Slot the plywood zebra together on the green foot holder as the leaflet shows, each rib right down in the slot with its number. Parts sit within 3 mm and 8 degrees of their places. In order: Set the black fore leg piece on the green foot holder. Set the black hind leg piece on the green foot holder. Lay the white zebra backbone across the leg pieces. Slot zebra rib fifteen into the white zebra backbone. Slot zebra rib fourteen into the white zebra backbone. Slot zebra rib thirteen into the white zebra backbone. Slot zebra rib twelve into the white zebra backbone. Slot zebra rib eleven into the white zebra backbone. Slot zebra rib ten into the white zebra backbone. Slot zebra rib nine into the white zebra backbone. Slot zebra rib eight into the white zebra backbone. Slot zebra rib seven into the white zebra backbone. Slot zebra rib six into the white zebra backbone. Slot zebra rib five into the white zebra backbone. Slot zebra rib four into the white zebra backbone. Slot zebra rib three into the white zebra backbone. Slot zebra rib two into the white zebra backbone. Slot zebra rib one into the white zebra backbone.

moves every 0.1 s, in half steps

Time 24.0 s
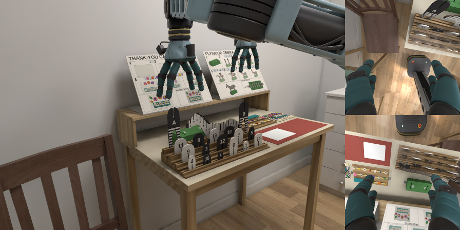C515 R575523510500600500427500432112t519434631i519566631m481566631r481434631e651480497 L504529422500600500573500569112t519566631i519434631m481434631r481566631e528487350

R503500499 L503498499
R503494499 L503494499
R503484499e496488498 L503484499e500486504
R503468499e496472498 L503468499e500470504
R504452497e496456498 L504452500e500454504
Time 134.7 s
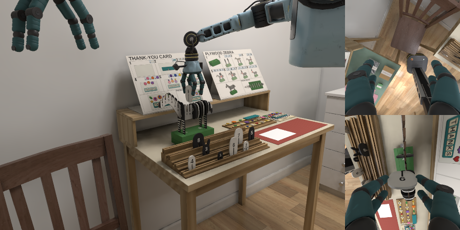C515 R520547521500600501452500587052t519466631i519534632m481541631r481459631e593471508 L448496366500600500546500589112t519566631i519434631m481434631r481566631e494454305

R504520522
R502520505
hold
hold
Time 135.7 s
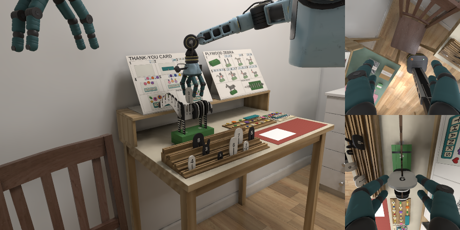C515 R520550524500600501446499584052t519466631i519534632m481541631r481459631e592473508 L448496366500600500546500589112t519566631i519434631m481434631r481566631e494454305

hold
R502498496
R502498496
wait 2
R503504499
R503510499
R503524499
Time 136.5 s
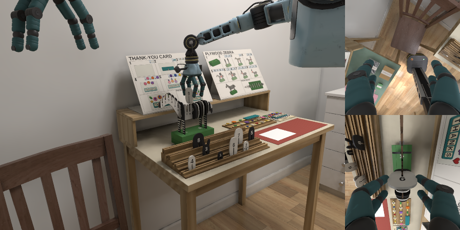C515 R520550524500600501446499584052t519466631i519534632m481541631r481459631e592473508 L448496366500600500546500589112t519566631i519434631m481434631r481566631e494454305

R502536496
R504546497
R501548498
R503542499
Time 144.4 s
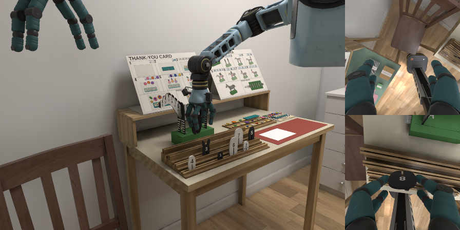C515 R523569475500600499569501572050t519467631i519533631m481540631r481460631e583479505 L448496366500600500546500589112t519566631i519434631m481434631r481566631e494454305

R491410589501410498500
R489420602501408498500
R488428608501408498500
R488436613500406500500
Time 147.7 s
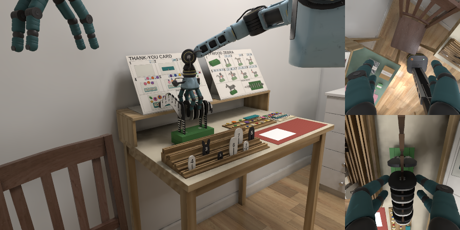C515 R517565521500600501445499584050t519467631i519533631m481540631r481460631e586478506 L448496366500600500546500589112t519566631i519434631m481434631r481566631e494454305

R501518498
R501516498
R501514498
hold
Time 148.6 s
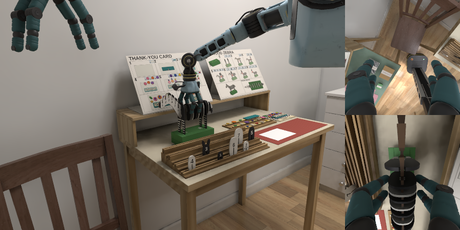C515 R517569521500600501445499584051t519466631i519533631m481540631r481460631e585480506 L448496366500600500546500589112t519566631i519434631m481434631r481566631e494454305

Rt500498500i500502500m500502500r500498500
Rt500497500i500504500m500503500r500497500
Rt500498500m500501500r500499500
Rt500496500i500505500m500498500r500502500
Rm500498500
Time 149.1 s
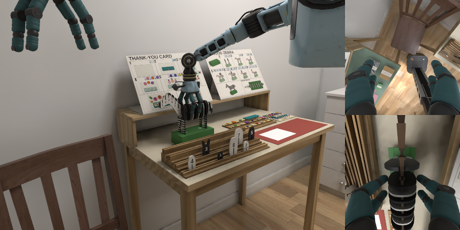C515 R517569521500600501445499584058t519463631i519537631m481541631r481459631e585480506 L448496366500600500546500589112t519566631i519434631m481434631r481566631e494454305

hold
R504488497
R504466497
R506438496500506500500
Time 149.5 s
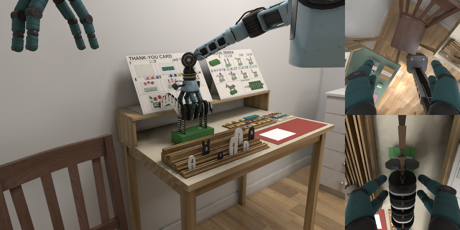C515 R517567521500600501445499584062t519461631i519539631m481540631r481460631e585479506 L448496366500600500546500589112t519566631i519434631m481434631r481566631e494454305

R511412492500518500500
R532414476498538499500
R565442452498560499500
R592482432498578499500
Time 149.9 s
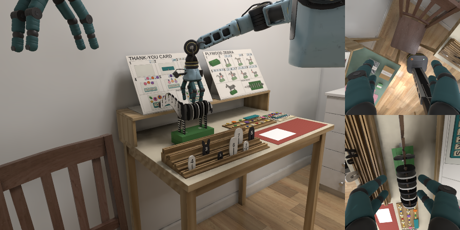C515 R521554518500600501460499592063t519461631i519539631m481540631r481460631e593473508 L448496366500600500546500589112t519566631i519434631m481434631r481566631e494454305

R609514421498590499500
R613536418498594499500
R611548417498594499500
R609556418498594499500
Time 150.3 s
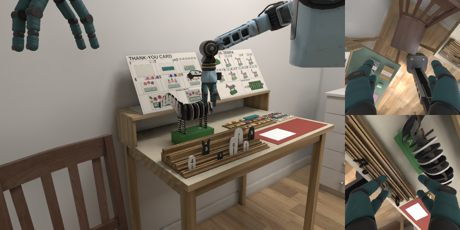C515 R539558506500600501511499599063t519461631i519539631m481540631r481460631e610474509 L448496366500600500546500589112t519566631i519434631m481434631r481566631e494454306

R605560421497594501500
R603562424497590501500
R596562430497584501500
R585556438498576499500
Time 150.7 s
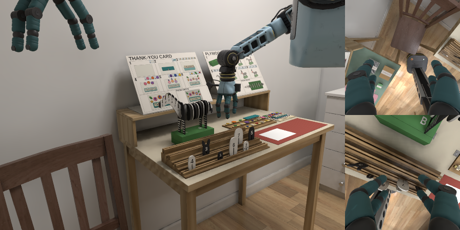C515 R555568493499600501558500581063t519461631i519539631m481540631r481460631e622478508 L448496366500600500546500589112t519566631i519434631m481434631r481566631e494454306

R572550447498566499500
R557542459498554499500
R542536470498542499500
R526526480498528499500
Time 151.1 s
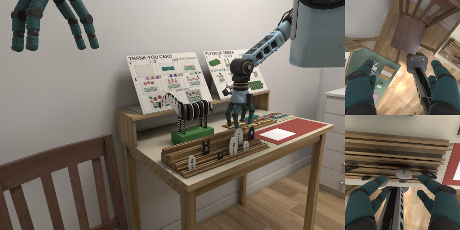C515 R565576486500600500582500557063t519461631i519539631m481540631r481460631e626479506 L448496366500600500546500589112t519566631i519434631m481434631r481566631e494454306

R515514488
hold
hold
hold
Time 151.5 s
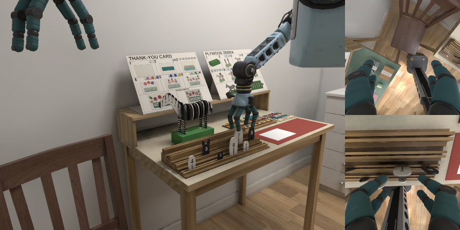C515 R567578484500600499586500552063t519461631i519539631m481540631r481460631e626480506 L448496366500600500546500589112t519566631i519434631m481434631r481566631e494454306

R503510499t500501500i500499500m500499500r500501500
R503524499t500505499i500493499m500493499r500507499
R503538499t500501500i500499500m500499500r500501500
R500544500t500506499i500491499m500491499r500509499
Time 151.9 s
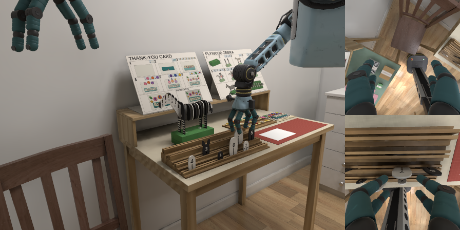C515 R567582484500600499585500552057t519463631i519536631m481537631r481464631e625480507 L448496366500600500546500589112t519566631i519434631m481434631r481566631e494454306

R500542500t500499500i500501500m500501500r500499500
R501534498i500502500r500498500
R503520499
hold
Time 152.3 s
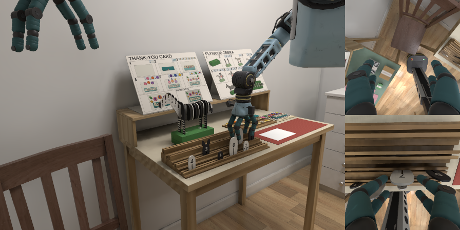C515 R567588484500600499585500552057t519463631i519536631m481536631r481463631e620482507 L448496366500600500546500589112t519566631i519434631m481434631r481566631e494454306

hold
hold
Rt500507500i500494500
hold
Ri500494500
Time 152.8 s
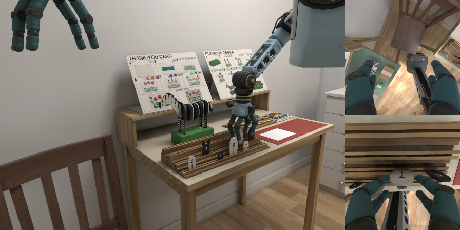C515 R567588484500600499585500552052t519466631i519535631m481537631r481463631e620483507 L448496366500600500546500589112t519566631i519434631m481434631r481566631e494454306

Ri500495500
Ri500496500
Rt500502500i500494500
Rt500504501i500494500
Rt500505501i500493499
Rt500506500i500492499
Rt500507499
Rt500507498
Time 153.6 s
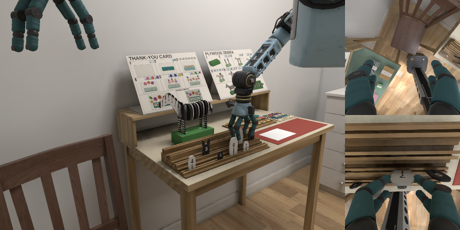C515 R567588484500600499585500552044t519470632i519530632m481537631r481463631e620482507 L448496366500600500546500589112t519566631i519434631m481434631r481566631e494454306

hold
hold
hold
hold
R500502500
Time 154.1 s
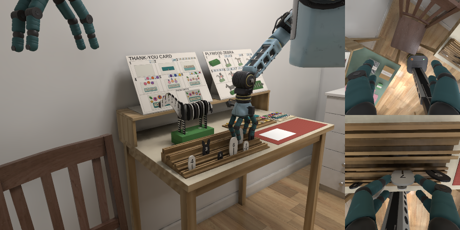C515 R567588484500600499585500552044t519471631i519531632m481537631r481463631e620482507 L448496366500600500546500589112t519566631i519434631m481434631r481566631e494454306

hold
hold
hold
R503482499
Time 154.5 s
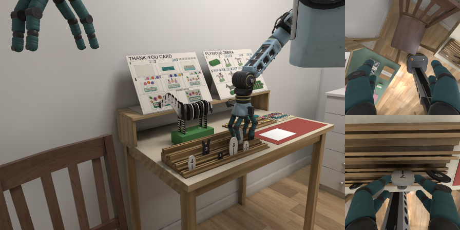C515 R567588485500600499585500552044t519471631i519531632m481537631r481463631e620483507 L448496366500600500546500589112t519566631i519434631m481434631r481566631e494454306

R500462500500498500500
R483442512501482503500
R461428523501462503500
R437416540500440500500
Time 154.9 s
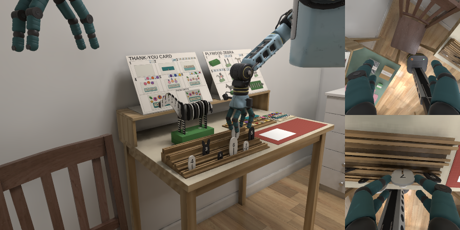C515 R564579487499600500579501562044t519471631i519531632m481537631r481463631e624480507 L448496366500600500546500589112t519566631i519434631m481434631r481566631e494454306

R417406552500424500500
R404400561500414500500
R398396565500408500500
R394396568502406501500
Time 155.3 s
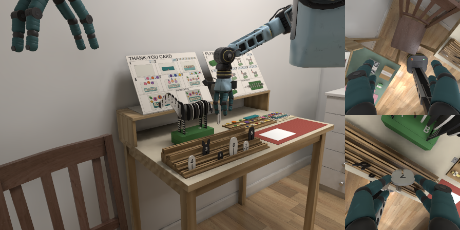C515 R548562497500600499541501591044t519471631i519531632m481537631r481463631e619478508 L448496366500600500546500589112t519566631i519434631m481434631r481566631e494454306

R392398567502406501500
R392404567502408501500
R394412568502410501500
R399424563502416501500e408476496
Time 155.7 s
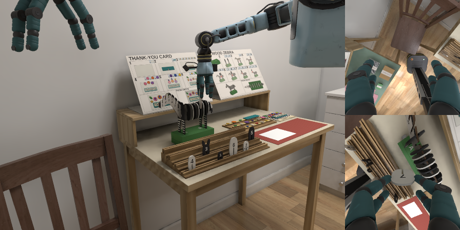C515 R530547509500600500490500599044t519471631i519531632m481537631r481463631e607474509 L448496366500600500546500589112t519566631i519434631m481434631r481566631e494454306

R408438559501424503500e410478492
R418460551501436503500
R433484544501446503500
R453508530502458501500
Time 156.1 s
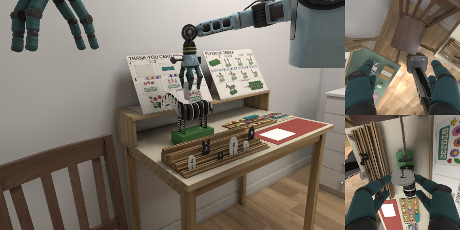C515 R516541517500600499455501589044t519471631i519531632m481537631r481463631e593471508 L448496366500600500546500589112t519566631i519434631m481434631r481566631e494454305

R473524518502468501500
R489524508
hold
hold
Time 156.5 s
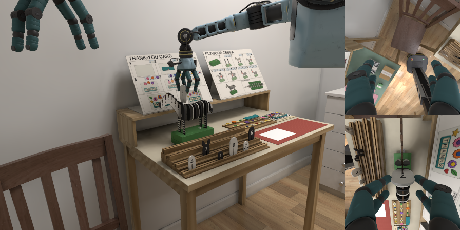C515 R514544519500600499446500584044t519471631i519531632m481537631r481463631e588473507 L448496366500600500546500589112t519566631i519434631m481434631r481566631e494454305

hold
hold
R504504497503500499500
R504510497503498499500
R504520497
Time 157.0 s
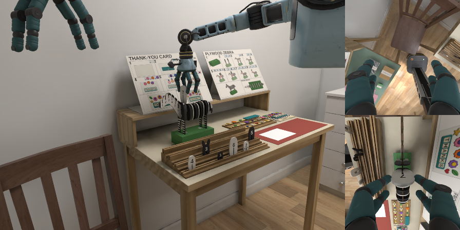C515 R514545519500600500445500584044t519471631i519531632m481537631r481463631e588473507 L448496366500600500546500589112t519566631i519434631m481434631r481566631e494454305

R503528499
R503534499502500501500
R503538499
R503538499
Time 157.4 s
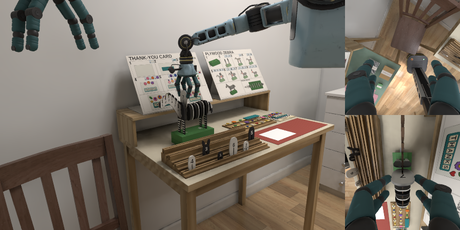C515 R514551519500600501445499583044t519471631i519531632m481537631r481463631e588475507 L448496366500600500546500589112t519566631i519434631m481434631r481566631e494454305

R503536499
R503532499
R501526498
R502522496
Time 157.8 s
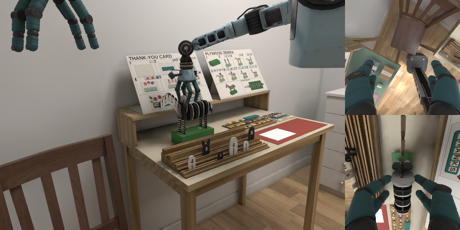C515 R514556519500600501445499583044t519471631i519531632m481537631r481463631e587477506 L448496366500600500546500589112t519566631i519434631m481434631r481566631e494454305

R503520499
R503520499
R503522499
R503522499
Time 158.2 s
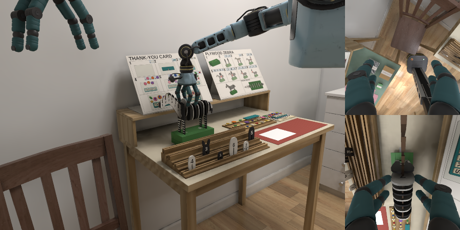C515 R514560519500600501445499584044t519471631i519531632m481537631r481463631e586479506 L448496366500600500546500589112t519566631i519434631m481434631r481566631e494454305

R503522499
R503520499
R503520499
R503518499
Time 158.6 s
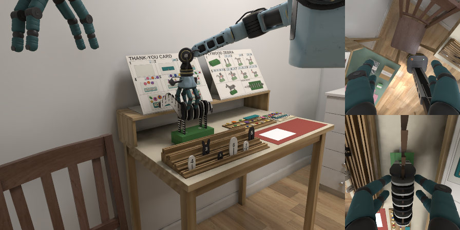C515 R514564519500600501445499584044t519471631i519531632m481537631r481463631e585481506 L448496366500600500546500589112t519566631i519434631m481434631r481566631e494454305

R503514499
hold
hold
hold
Rt500499500i500498499
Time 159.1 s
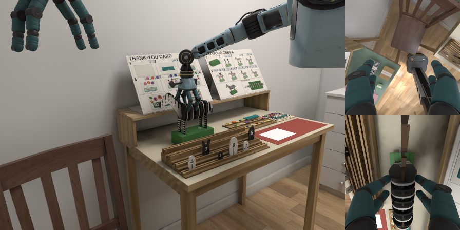C515 R514565519500600501445499583044t519471631i519531632m481537631r481463631e585481505 L448496366500600500546500589112t519566631i519434631m481434631r481566631e494454305

Rt500499500i500499500
Ri500501500m500501500r500499500
Rt500498500i500503500m500504500r500496500
Rt500496500i500505500m500505500r500495500
Rm500502500r500498500
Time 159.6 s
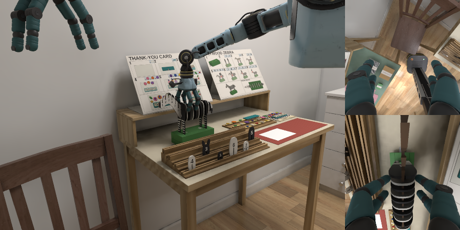C515 R514565519500600501445499584050t519468631i519534632m481540631r481460631e585481505 L448496366500600500546500589112t519566631i519434631m481434631r481566631e494454305

Rt500495500i500505500m500498500r500502500
Ri500503500r500503500
hold
Ri500500499
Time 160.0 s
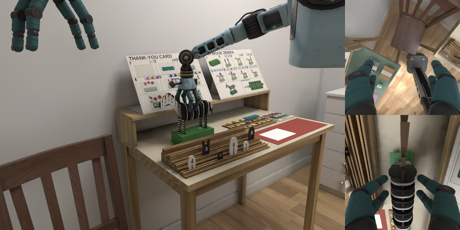C515 R514565519500600501445499584059t519463631i519538632m481538631r481462631e585481505 L448496366500600500546500589112t519566631i519434631m481434631r481566631e494454305

hold
R504498497
hold
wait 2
R501476498500502500500
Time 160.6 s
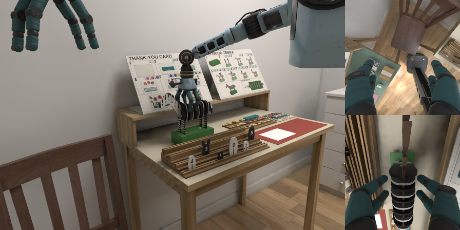C515 R514565519500600501445499584058t519463631i519537631m481538631r481462631e585481505 L448496366500600500546500589112t519566631i519434631m481434631r481566631e494454305

R502454496500506500500
R513428484500524500500
R531422466498544499500
R558442435498566499500
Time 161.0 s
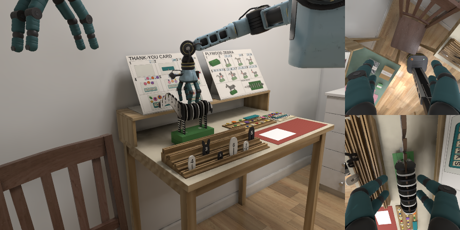C515 R516554516500600501458499591058t519463631i519537631m481538631r481462631e589477507 L448496366500600500546500589112t519566631i519434631m481434631r481566631e494454305

R580474408498580499500e571480516
R594510389498588499500e572492512
R600536382498592499500e568502507
R598556381498592499500
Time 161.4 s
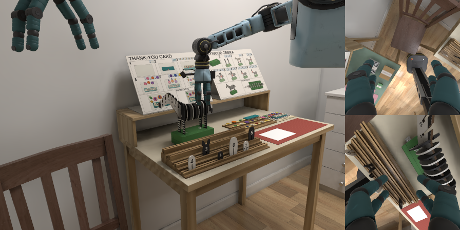C515 R531556499500600501506499600058t519463631i519537631m481538631r481462631e601475509 L448496366500600500546500589112t519566631i519434631m481434631r481566631e494454305

R597566383496592498500
R593572388496590500500
R589572395497588501500
R580570404497580501500
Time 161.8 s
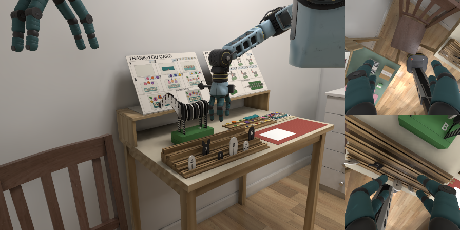C515 R545568481500600501554500584058t519463631i519537631m481538631r481462631e608479509 L448496366500600500546500589112t519566631i519434631m481434631r481566631e494454306

R572564415498572499500
R560558430498562499500
R549550444498552499500
R537542458500540500500
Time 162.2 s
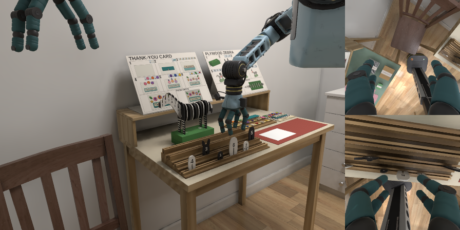C515 R555577469500600500580500561058t519463631i519537631m481538631r481462631e609484509 L448496366500600500546500589112t519566631i519434631m481434631r481566631e494454306

R527532469499530502500e490514497
R516520481499518502500
hold
hold
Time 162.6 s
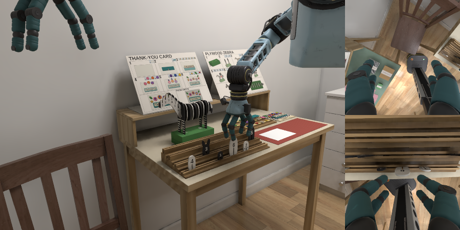C515 R557581466500600500585501552058t519463631i519537631m481538631r481462631e608486508 L448496366500600500546500589112t519566631i519434631m481434631r481566631e494454306

R503500499
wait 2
R503510499t500502500i500497500m500497500r500503500
R503522499t500506499i500490499m500490499r500510499
R503534499t500502500i500497500m500497500r500503500
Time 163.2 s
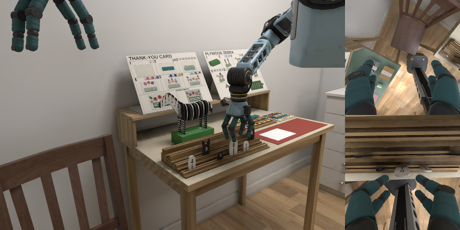C515 R558583466500600500586501552050t519466631i519532631m481533631r481467631e608487508 L448496366500600500546500589112t519566631i519434631m481434631r481566631e494454306

R501540498t500508499i500489499m500489499r500511499
R501542498t500500501i500502500m500501500r500499500
R503542499500500500500t500499500
R503536499i500505501m500504501
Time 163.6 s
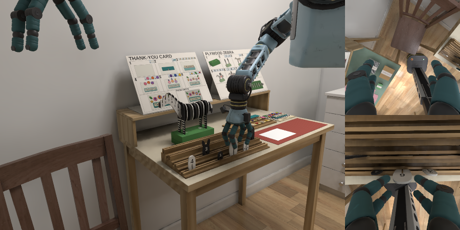C515 R557590466500600499585500552049t519467631i519532630m481532631r481468631e605490507 L448496366500600500546500589112t519566631i519434631m481434631r481566631e494454306

R502530501
R501518498
hold
R503502499
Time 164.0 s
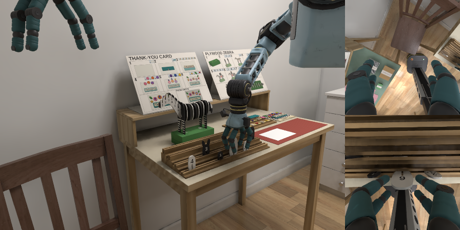C515 R557593466500600499585500552051t519467631i519534631m481533631r481467631e603492507 L448496366500600500546500589112t519566631i519434631m481434631r481566631e494454306

hold
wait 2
Rt500506501i500494500
hold
Rt500505500i500494500
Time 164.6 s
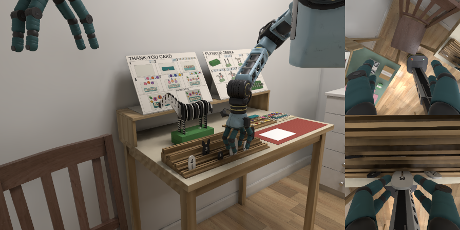C515 R558593466500600499585500552042t519472632i519530631m481533631r481467631e603492507 L448496366500600500546500589112t519566631i519434631m481434631r481566631e494454306

Ri500494500
hold
Rt500502499i500493499
Ri500492499
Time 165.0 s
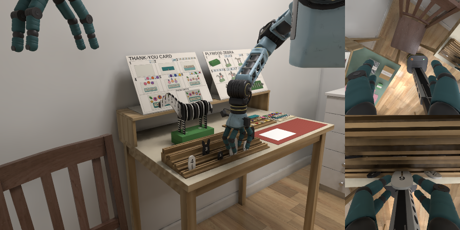C515 R558593466500600499585500552039t519472631i519527632m481533631r481467631e603492507 L448496366500600500546500589112t519566631i519434631m481434631r481566631e494454306

Rt500504499
Rt500505499i500492498
Rt500507499
Rt500508500
hold
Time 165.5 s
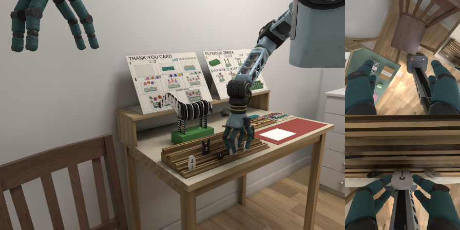C515 R558593466500600499585500552037t519473631i519526632m481533631r481467631e603492507 L448496366500600500546500589112t519566631i519434631m481434631r481566631e494454306

hold
hold
R500484500
R500464500
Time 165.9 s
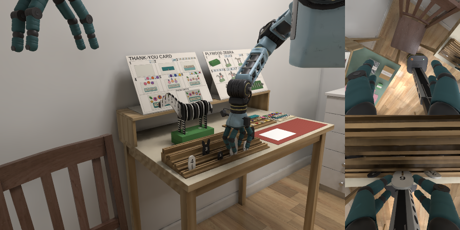C515 R557592466500600500585500552037t519474632i519527632m481533631r481467631e603491507 L448496366500600500546500589112t519566631i519434631m481434631r481566631e494454306

R496440503500496500500
R490424511500488500500
R468418533500466500500
R442416558500444500500e501456507
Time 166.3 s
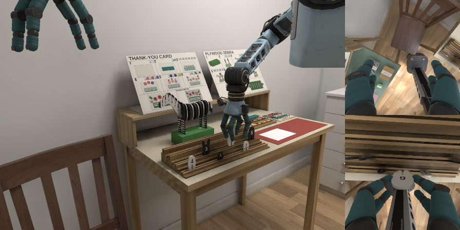C515 R554580469500600500580501561037t519474632i519527632m481533631r481467631e607486508 L448496366500600500546500589112t519566631i519434631m481434631r481566631e494454306

R421416577500426500500e486454506
R409414586500416500500
R407414590500412500500
R405414591500412500500
